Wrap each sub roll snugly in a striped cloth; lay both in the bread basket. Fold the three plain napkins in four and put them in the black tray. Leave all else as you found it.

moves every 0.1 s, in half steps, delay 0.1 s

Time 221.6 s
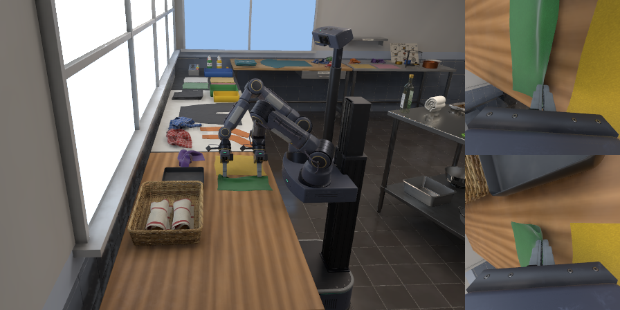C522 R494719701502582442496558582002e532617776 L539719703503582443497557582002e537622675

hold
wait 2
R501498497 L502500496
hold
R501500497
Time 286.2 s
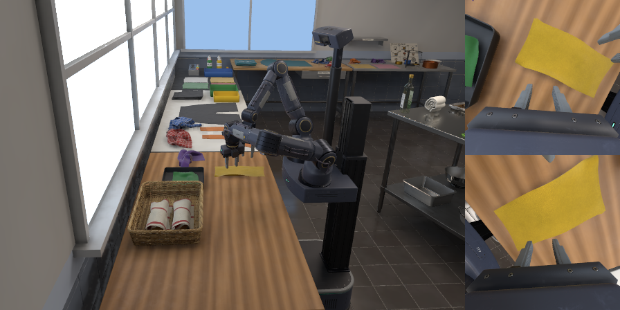C522 R523705737499600499404500527040e563593781 L504704704499598521594494533041e539637622

R471506499488470500500 L534508531493528504500
R470506498488472500500 L535508532493528504503
R472508497489474502500 L535508532493526504500
R473506496489478502500 L531506530495522503500
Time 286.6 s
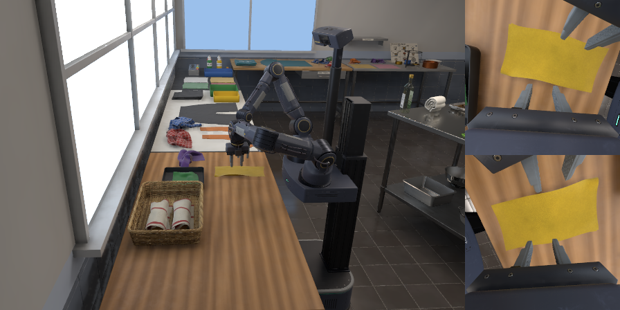C522 R516707737500599490400501506043e558597784 L511706711500599516599498513041e536636629

R482504497492482503500 L524506523497518502500e488508522
R487504499496488500500 L517504515497512502500e491506515
R494502499498494501500 L510500508e494504509
hold
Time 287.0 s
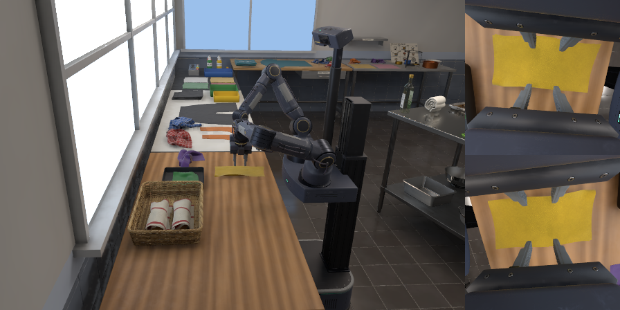C522 R513708736501599486400500496043e556599786 L514707715500599514600500504044e534637632

R502498499500500500500
hold
hold
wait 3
R503498498
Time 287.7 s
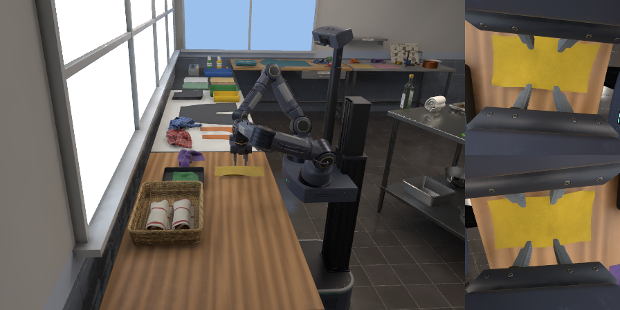C522 R513707736501599486400500496043e556599786 L514707715500599514600500504044e534637632

hold
hold
hold
R503504501 L502506499500502500500
R503512501 L502512499
